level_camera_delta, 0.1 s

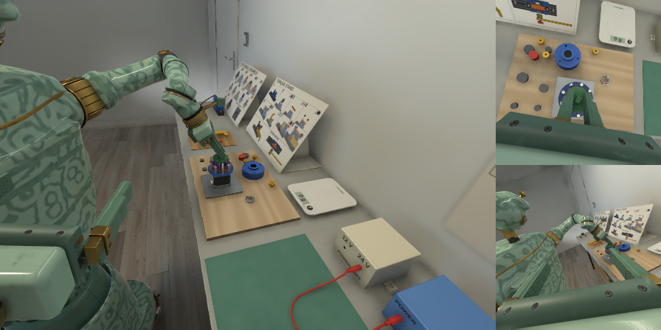R -191 165 187, -11 8 99, 99 12 10, 110. L -68 360 615, 50 86 11, 23 -1 -97, 18. Camera 1322, 3 55 84, 100 -5 0

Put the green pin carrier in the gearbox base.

R502501498500500500500 L500504497501495501491
